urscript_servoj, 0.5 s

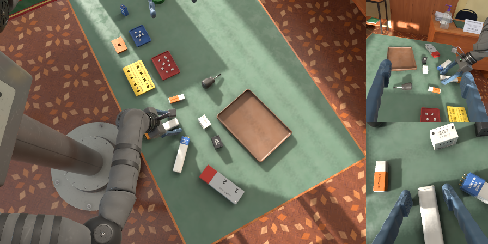R joints 70 4 -111 92 -162 69 58, 490 138 21, 42 27 -87, 53 -85 0, 56. L joints -15 62 26 94 -75 87 -98, 467 441 301, 48 -82 -31, -86 -51 1, 124. Camera 566 -124 1055, -4 25 -97, 99 11 -1
servoj([1.2261, 0.0737, -1.9289, 1.6008, -2.8287, 1.2120, 1.0093]) # right
rq_move(139) # right
servoj([-0.2591, 1.0790, 0.4554, 1.6431, -1.3027, 1.5146, -1.7018]) # left
rq_move(0) # left

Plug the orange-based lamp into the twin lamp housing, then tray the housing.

servoj([1.2331, 0.0754, -1.9264, 1.6090, -2.8251, 1.2181, 1.0077]) # right
rq_move(214) # right
servoj([-0.2530, 1.0740, 0.4444, 1.6533, -1.3049, 1.5008, -1.6916]) # left
rq_move(8) # left
